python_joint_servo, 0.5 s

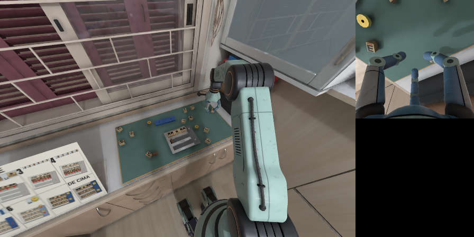R joints 27 40 72 4 60 37, 514 -273 97, -4 -1 -100, 43 -90 -1, 44, tips 0 -30 147, 26 15 147, -25 15 147. Torso joints 188. Base. Camera 49 179 685, 60 -26 -75, -40 -92 0
arm.servo_j([0.463, 0.699, 1.256, 0.062, 1.054, 0.641])
arm.gripper.move(0.044)
arm.move_thumb(0.000, -0.030, 0.147)
arm.move_index(0.026, 0.015, 0.147)
arm.move_middle(-0.025, 0.015, 0.147)
torso.move(0.188)
base.move(0.000, 0.000, 0.000)

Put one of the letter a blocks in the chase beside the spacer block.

arm.servo_j([0.563, 0.909, 0.946, 0.111, 1.132, 0.668])
arm.move_middle(-0.026, 0.015, 0.147)
